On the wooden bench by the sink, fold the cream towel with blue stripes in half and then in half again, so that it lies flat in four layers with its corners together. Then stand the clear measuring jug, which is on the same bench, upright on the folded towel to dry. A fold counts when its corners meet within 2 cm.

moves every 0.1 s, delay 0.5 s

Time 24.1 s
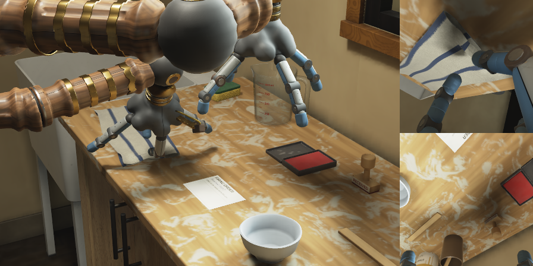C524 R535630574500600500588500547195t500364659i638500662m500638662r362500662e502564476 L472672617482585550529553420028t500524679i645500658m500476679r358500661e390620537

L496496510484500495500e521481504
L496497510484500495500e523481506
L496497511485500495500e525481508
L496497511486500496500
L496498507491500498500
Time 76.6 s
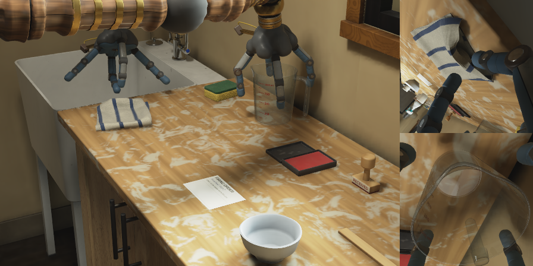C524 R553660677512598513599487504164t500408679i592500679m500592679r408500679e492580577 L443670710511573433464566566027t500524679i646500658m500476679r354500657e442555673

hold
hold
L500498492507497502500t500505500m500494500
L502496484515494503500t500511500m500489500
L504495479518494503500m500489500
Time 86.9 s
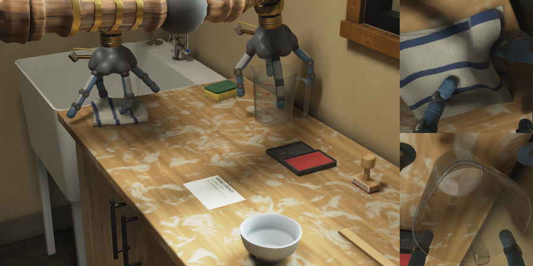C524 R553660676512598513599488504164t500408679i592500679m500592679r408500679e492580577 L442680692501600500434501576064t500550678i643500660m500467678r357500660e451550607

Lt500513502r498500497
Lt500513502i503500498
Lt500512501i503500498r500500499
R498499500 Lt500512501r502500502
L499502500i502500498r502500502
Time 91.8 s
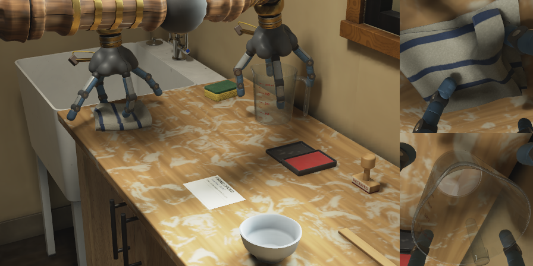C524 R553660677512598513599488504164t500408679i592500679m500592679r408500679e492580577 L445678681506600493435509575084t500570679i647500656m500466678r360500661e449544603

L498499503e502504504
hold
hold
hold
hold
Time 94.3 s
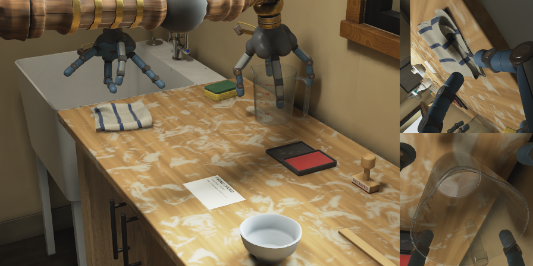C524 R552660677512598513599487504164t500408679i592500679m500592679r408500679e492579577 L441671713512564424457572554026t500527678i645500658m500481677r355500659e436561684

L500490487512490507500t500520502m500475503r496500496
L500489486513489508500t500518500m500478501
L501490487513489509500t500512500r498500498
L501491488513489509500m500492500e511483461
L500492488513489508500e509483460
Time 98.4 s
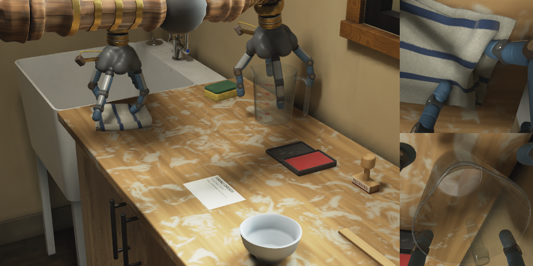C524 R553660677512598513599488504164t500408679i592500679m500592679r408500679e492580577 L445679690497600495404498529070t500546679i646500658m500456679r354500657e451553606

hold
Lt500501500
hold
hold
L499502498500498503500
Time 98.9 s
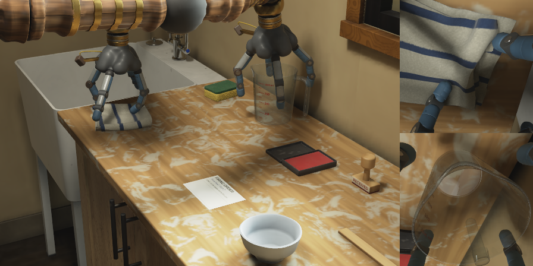C524 R553660677512598513599488504164t500408679i592500679m500592679r408500679e492580577 L445679690497600495404498529083t500559679i646500658m500456679r354500657e451553606

L499501498501496505500
hold
L498502499501499502500
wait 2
Lt500493501
hold
Lt500492500
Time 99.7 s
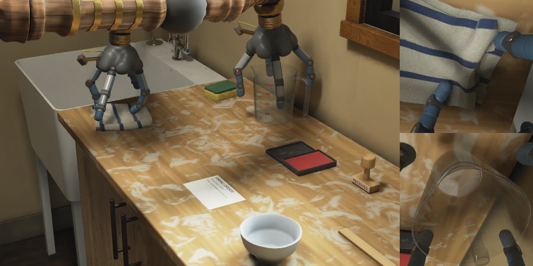C524 R553660677512598513599488504164t500408679i592500679m500592679r408500679e492580577 L445679690494600495403495526084t500560679i646500658m500456679r354500657e451553605

Lt500491499
Lt500492499
hold
hold
hold
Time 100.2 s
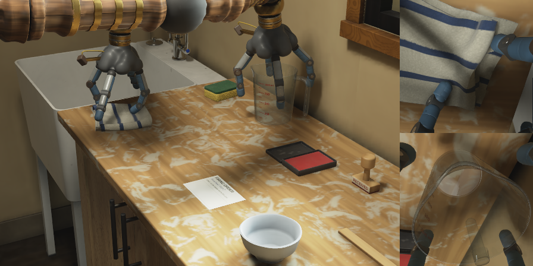C524 R553660677512598513599488504164t500408679i592500679m500592679r408500679e492580577 L445679690494600495403495525078t500554680i646500658m500456679r354500657e451553604

hold
hold
L498503500500500500500
L498504500499500499500
L498504500499500498500
L497504500499500498500
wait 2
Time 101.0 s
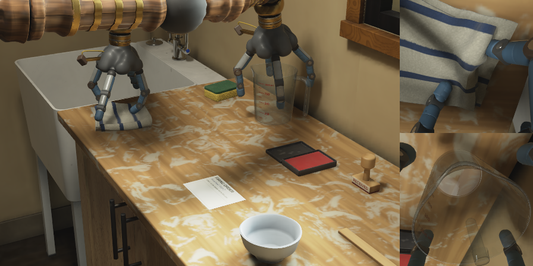C524 R553660677512598513599488504164t500408679i592500679m500592679r408500679e492580577 L445679690494600495403495525069t500545679i646500658m500456679r354500657e451553604

hold
hold
Lt500508500
hold
Lt500508500
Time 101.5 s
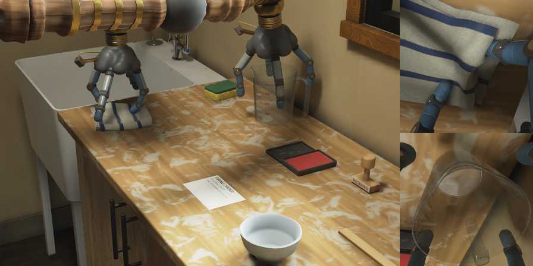C524 R553660677512598513599488504164t500408679i592500679m500592679r408500679e492580577 L444680690498600494403500525069t500545679i646500658m501456679r354500657e451553607

Lt500509500
Lt500508500
hold
hold
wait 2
L500503500500498501500
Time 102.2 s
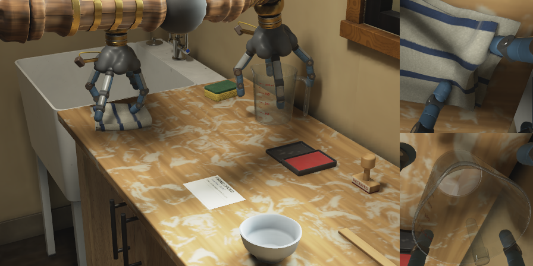C524 R553660677512598513599488504164t500408679i592500679m500592679r408500679e492580577 L445680690498600494403500525078t500554679i646500658m501456679r354500657e451553607

L502503500500496501500
L503503501500494501500
L505503502500492501500e502503506
L506502503500490501500
L507503504501489501500
L507502504501490501500
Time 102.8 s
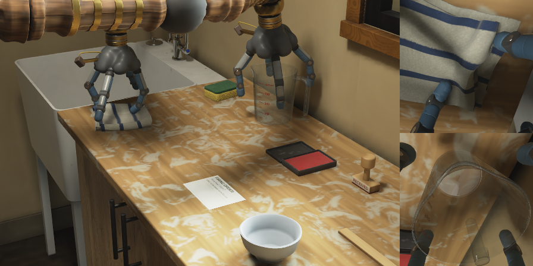C524 R553660677512598513599488504164t500408679i592500679m500592679r408500679e492580577 L445680690498600494403500524083t500559678i646500658m501457678r354500657e451553607

L507502503500490500500
L505503503500491500500
L504502503500493501500
hold
hold
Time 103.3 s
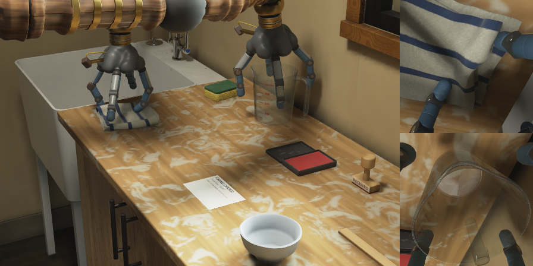C524 R553660677512598513599488504164t500408679i592500679m500592679r408500679e491579578 L448680692499600493400500508081t500560678i646500658m503459678r354500657e452552609

hold
R497490499 L499494500
R496480498 L498485502e499491502
R496468497 L495475508500499500500e499486508
R495460497 L492470515499499499500e500485515
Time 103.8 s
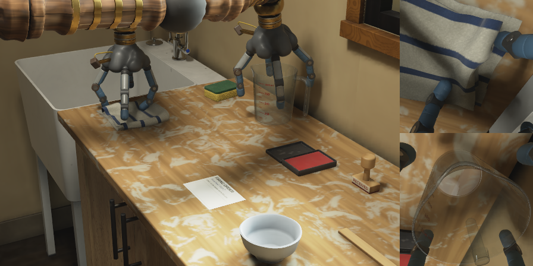C524 R553660677512598513599488504164t500408679i592500679m500592679r408500679e491579577 L451680693500600493400499495081t500560678i646500658m503459678r354500657e452553610

R494455498 L492477516493500497500e502486532
R496470498 L494490510
L497499504497500499500
hold
hold
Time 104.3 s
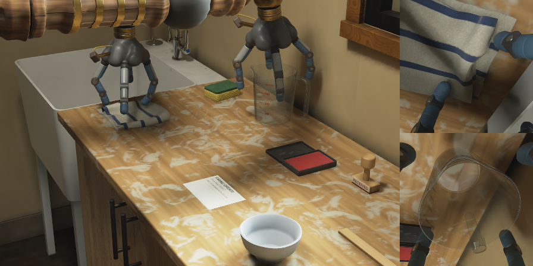C524 R552652676512598513599487504164t500408679i592500679m500592679r408500679e494576575 L450674695500600493400499494087t500560678i646500658m500453680r354500657e451548610

R498499498
hold
hold
R488479496 L493495513493500497500
R478461493500499500500 L487492527486500493500
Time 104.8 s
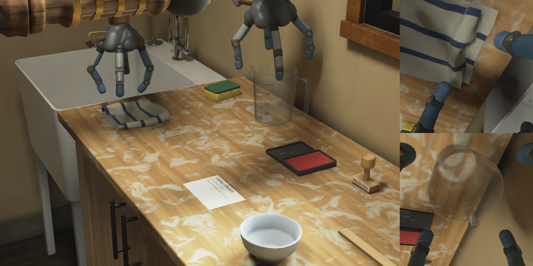C524 R551640676512598513599487504164t500408679i592500679m500592679r408500679e495570573 L448668699503599486400502494088t500560678i646500658m500452680r354500657e451544619

R476465493499493500500 L484490534483500492500e497498579
R475480495498487500500 L484491533483500492500e491500580
R474490495498483500500 L485491532483500492500
R472493494498481500500e503497491 L485490531483500492500
R469494493498481501500e503496492 L485491530483500492500e479514570
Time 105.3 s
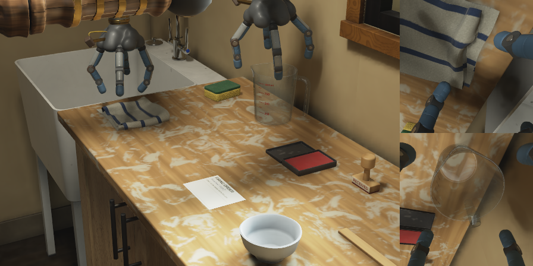C524 R549637675512598513599488504164t500408679i592500679m500592679r408500679e496569571 L447668700504598483400503494088t500560678i646500658m500452680r354500657e451544623

R468494492498481501500 L485490530484500491500e475514569
R467494493498481500500 L486490530484499491500e471517566
R467497493497481500500 L485493530484499492500e468524561
R468494493498481501500 L486492530484500492500e464527559
R470494493498483501500 L487492527485500492500e464527551
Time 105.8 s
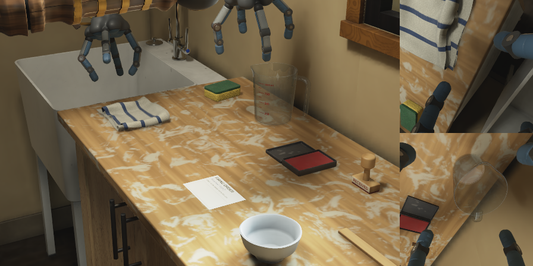C524 R536626672510599513595486528164t500408679i592500679m500592679r408500679e501563561 L439663717519586454402517491088t500560678i646500658m500452680r354500657e444544664

R481497494498490501500 L491494516491499495500e476518531
L497497503497499498500
R500499497500499501500
hold
hold
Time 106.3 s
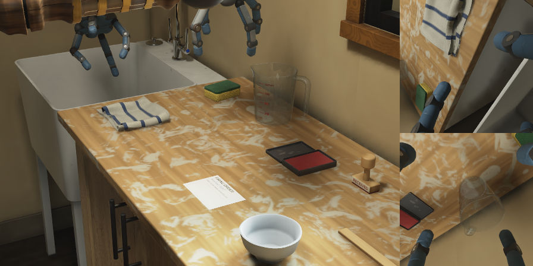C524 R518624668507599513578487561164t500408679i592500679m500592679r408500679e503562554 L431657733532564430406529484088t500560678i646500658m500452680r354500657e426553697

R498499500
hold
hold
R500499499
hold
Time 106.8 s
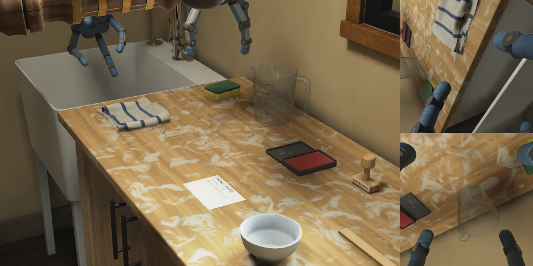C524 R514623666505599512572489568164t500408679i592500679m500592679r408500679e504562553 L429656737535557425407532481088t500560678i646500658m500452680r354500657e420557704

hold
R499500499 L499499499
hold
R499499498t500499500i504500500m500501500r497500500
Rt500494501i512500498m500506501r489500498
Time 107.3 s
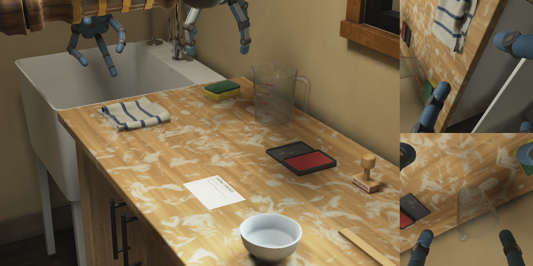C524 R514623667505599512572489568164t500408679i592500679m500592679r408500679e503562554 L429656737535557425407532481088t500560678i646500658m500452680r354500657e420557704

Rt500488501i531500493m500512501r469500493
Rt500488501i545500483m500513501r457500485
Rt500489499i541500481m500512499r459500481
Ri526500484r474500484
Rt500496499
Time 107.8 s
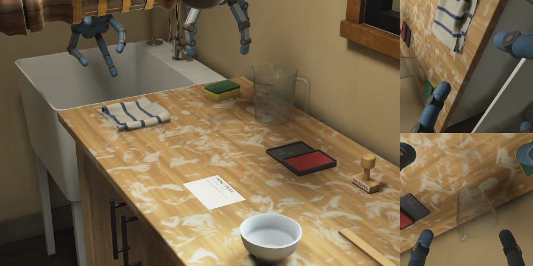C524 R514623667505599512572489568165t500408679i592500679m500592679r408500679e503562554 L429656737535557425407532481088t500560678i646500658m500452680r354500657e420557704

Rm500501500
hold
R495501501500497500500t500507500m500494500
R487504505499490499500t500513500m500488500
R481507508499485499500t500512500m500488500
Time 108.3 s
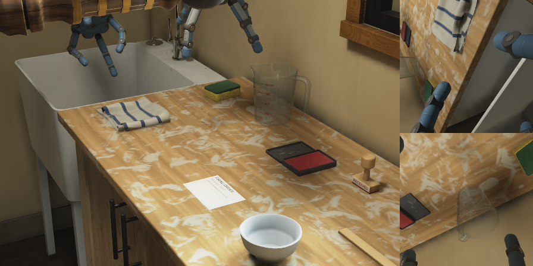C524 R514623667505599512572489568195t500392679i643500661m500609679r359500661e503562554 L429656737535557426407532481088t500560678i646500658m500452680r354500657e420557704

R479508508498483500500t500509500m500489500
R479508508498483500500t500506500m500489500
R479507508499484499500t500505500m500489500e496504514
R479507508499484499500t500505500m500489500e495503515 L500498498
R479507508499484500500t500506500m500489500e495504516
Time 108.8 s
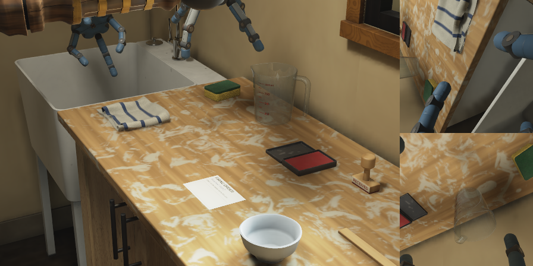C524 R511624668504599511567489573187t500397679i646500657m500604679r355500658e503562555 L429656737535557426407532481088t500560678i646500658m500452680r354500657e420557704

R480509508498484500500t500507500m500489500e494507516 L499500498
R481507508498484500500t500508500m500489500e494506517
R480507508499484500500t500508500m500488500e494505516
R479507508499484500500t500508500m500488500e493504517
R479507508498484499500t500508500m500488500
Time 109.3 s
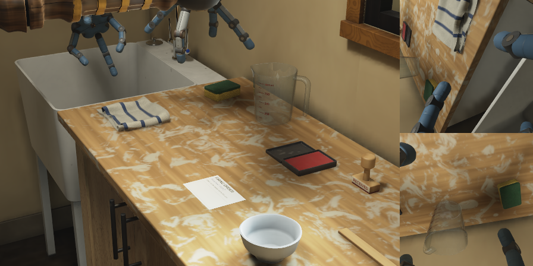C524 R500629673502600509541491591158t500409679i646500657m500587679r355500658e501564561 L429655738535557425407532481088t500560678i646500658m500452680r354500657e419556704

R480508507498484499500t500508500m500488500
R481508507499484500500t500508500m500488500
R483508507499484500500t500510500m500488500
R482510507499484500500t500511500m500487500
R479512508499485500500t500512500m500487500e491505516
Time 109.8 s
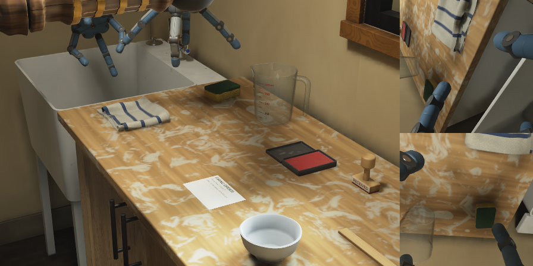C524 R489634678500600506511494599130t500420679i646500657m500570679r355500658e497566568 L429656737535557426407532481088t500560678i646500658m500452680r354500657e420557704

R474517510499488499500t500512500m500487500
R469523513499491499500t500513500m500487500
R466528515499492500500t500513500m500487500
R467531514499492500500t500513500m500487500
R470529513500492500500t500513500m500494500e483514522
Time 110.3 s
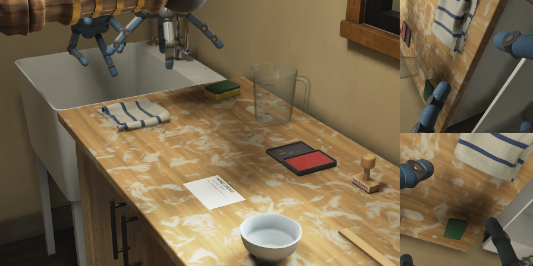C524 R478639682499600503479497598099t500434679i646500657m500552679r355500658e493569576 L429656737535557426407532481088t500560678i646500658m500452680r354500657e420557704

R473526511500493500500t500513499m500495499
R481518507500495500500t500513499m500497499
R491508502t500502499i499500501m500494498
R499500499t500504497i495500504m500488495r504500504
R500498498501500500500t500503500i500499500m500500501r499500500
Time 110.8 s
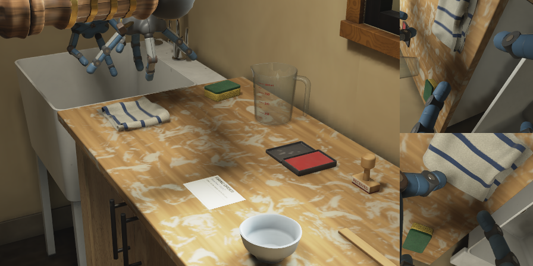C524 R462653689500600500461500592060t500454679i646500657m500534680r355500658e486576586 L429656737535557426407532481088t500560678i646500658m500452680r354500657e420557704

Rt500502501i501500499m500503501
Rt500501502
Rt500499500m500501500
R498509500t500505497i497500503m500491496r501500501
R496527503t500501500i501500500m500499500r499500498
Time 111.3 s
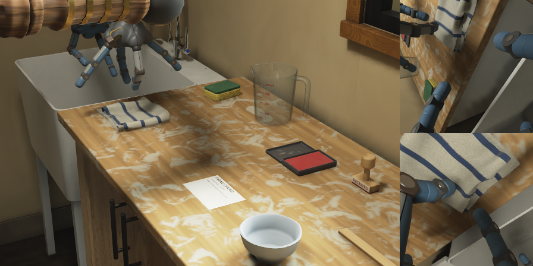C524 R454661692500600500454500589039t500467678i645500658m500525677r355500658e481580591 L429656737535557425407532481088t500560678i646500658m500452680r354500657e420557704

R496536503t500505498i497500503m500493497r501500500
R497531502501500499500t500508497i495500504m500490495r504500503e491516507
R498522500t500511495i491500508m500486492r506500505e494510505
R499515499t500497503i503500497m500508504r497500497
R500509498m500513506r494500495
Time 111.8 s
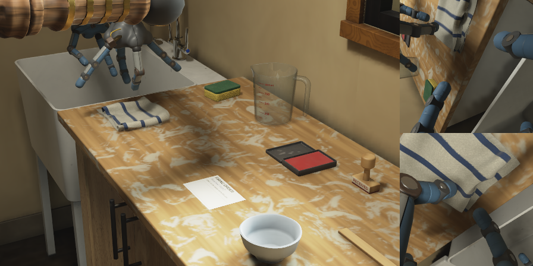C524 R453663692500600500454500589036t500470678i646500658m500526678r356500659e481581591 L429656737535557426407532481088t500560678i646500658m500452680r354500657e420557704

R499503498r493500494
hold
Rr495500495
hold
hold
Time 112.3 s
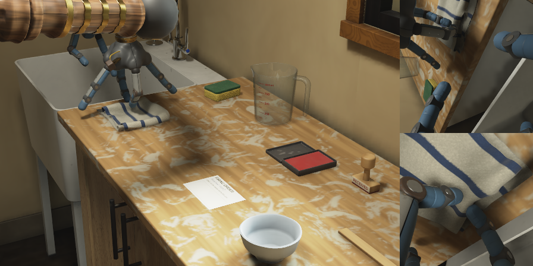C524 R452678694500600501454500589015t500480674i639500664m500514672r364500666e477588593 L429656737535557426407532481088t500560678i646500658m500452680r354500657e420557704

R500499498r494500495
R501499497r494500495
hold
Rr495500496
Rr495500496
hold
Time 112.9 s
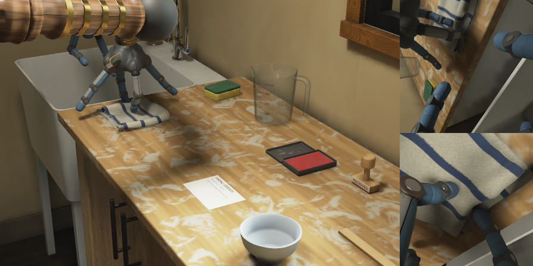C524 R452679694500600501454499589036t500472679i646500657m500528678r362500665e477589593 L429656737535557425407532481088t500560678i646500658m500452680r354500657e420557704

Rt500503500m500499501
Rt500506500m500496501
R500500498m500495500
Rt500506500m500494500
Rt500506499m500494499
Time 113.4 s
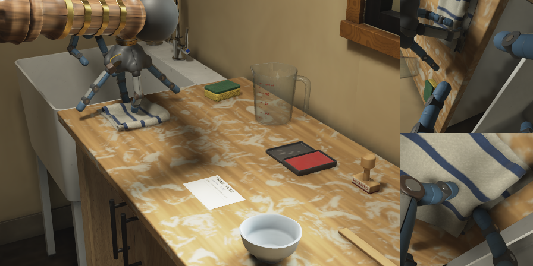C524 R452679694500600501454499589036t500472679i646500657m500528678r355500659e478589593 L429656737535557425407532481088t500560678i646500658m500452680r354500657e420557704

R499499499t500506500m500494500
Rt500506500m500494500
Rt500505500m500495500
Rt500506500m500494500
Rt500506499m500494499
Rt500506499m500494499
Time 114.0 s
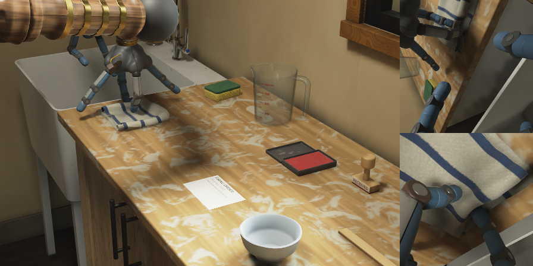C524 R453679693500600501454499589023t500480679i646500657m500522679r356500659e478589593 L429656737535557426407532481088t500560678i646500658m500452680r354500657e420557704

Rt500506499m500494499
Rt500505500m500494500
Rt500506499m500493499
Rt500505497i499500501m500492496
Rt500513493i494500505m500483490r501500501
